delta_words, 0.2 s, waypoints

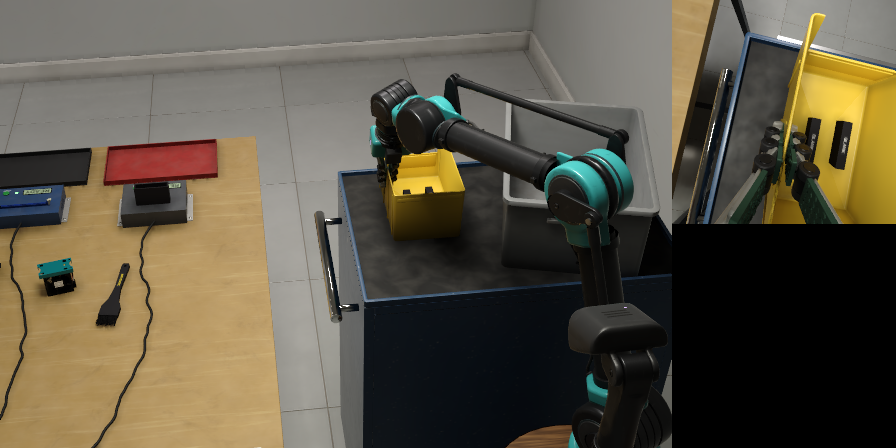R 96 1223 1749, -3 94 33, 99 0 11, 3. Camera 2268, -1 61 79, 100 1 0

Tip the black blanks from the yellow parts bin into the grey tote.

R up 1 cw 1 close 3
